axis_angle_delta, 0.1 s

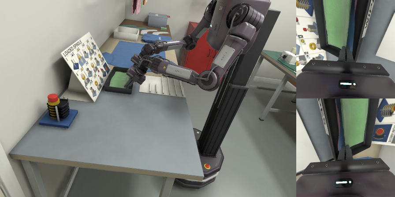R 590 -111 36, 54 0 -84, 84 0 54, 2. L 590 107 37, 54 0 -84, -84 0 -54, 2. Base. Camera 490 1092 606, -4 -84 -55, -99 -4 12

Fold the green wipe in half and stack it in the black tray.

right position: 0.0 -0.1 0.0; gripper: 1.3
left position: 0.0 0.1 0.0; gripper: 1.3
